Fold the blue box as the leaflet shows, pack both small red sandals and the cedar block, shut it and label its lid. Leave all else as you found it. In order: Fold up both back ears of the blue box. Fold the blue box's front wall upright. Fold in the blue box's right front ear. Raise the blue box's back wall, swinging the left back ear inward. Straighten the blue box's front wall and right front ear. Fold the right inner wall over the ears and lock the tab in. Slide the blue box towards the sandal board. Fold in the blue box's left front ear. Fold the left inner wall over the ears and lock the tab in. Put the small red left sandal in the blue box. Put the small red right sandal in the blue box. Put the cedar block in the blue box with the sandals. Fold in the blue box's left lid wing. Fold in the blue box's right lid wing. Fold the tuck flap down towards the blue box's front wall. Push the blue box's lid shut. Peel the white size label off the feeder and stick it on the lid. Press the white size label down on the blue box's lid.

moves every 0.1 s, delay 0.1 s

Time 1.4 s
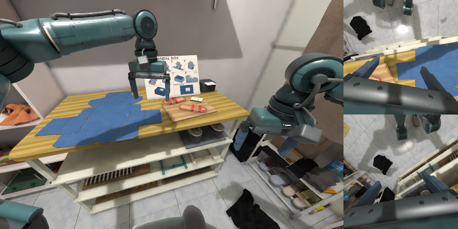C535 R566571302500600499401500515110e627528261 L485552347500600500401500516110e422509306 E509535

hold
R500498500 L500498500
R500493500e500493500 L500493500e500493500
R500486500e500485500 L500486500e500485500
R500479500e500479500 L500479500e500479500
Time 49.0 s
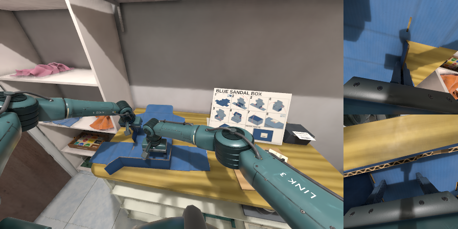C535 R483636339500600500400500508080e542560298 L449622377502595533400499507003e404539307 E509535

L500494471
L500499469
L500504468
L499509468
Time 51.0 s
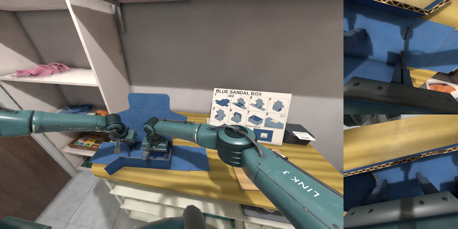C535 R484630339500600501400500508080e545556300 L447625356503595532400500508002e392541297 E509535

R515461499
R513466499499500500500
R508472498
R502477490
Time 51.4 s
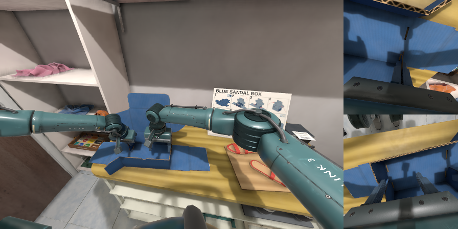C535 R489615338500600500400500508080e554547302 L447625356503595532400500508002e392541297 E509535

R499482479499500500460
R498490467500500500460e514487501 Le503502503
R498499460500500500460e514490500
R499512466499500500460 Le503502503
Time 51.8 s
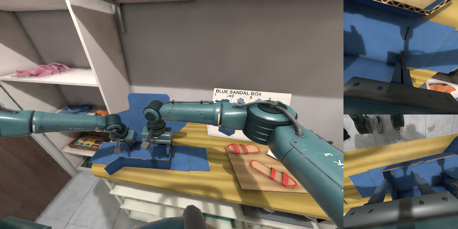C535 R489609325500600501400500508061e559542303 L447625356503595532400500509002e392541297 E509535

R501522479499500500460 L499510500
R501522496499500500460 L499510500498500500500
R502518507499500500460 L499510500499500500500
R500519512499499500464 L499511499500501500500
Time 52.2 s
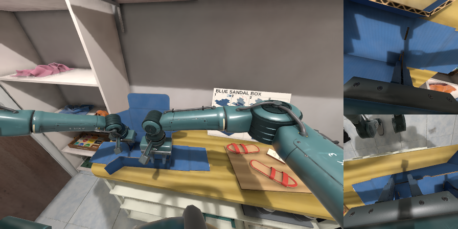C535 R490613322500600501400500508028e560544303 L447626356503594533400500508002e391541297 E509535

R499519511 L499511499501501500500
R499520506 L500511499501501500500
R500519501 L500511500501501500500
R506519496 L499511500501501500500
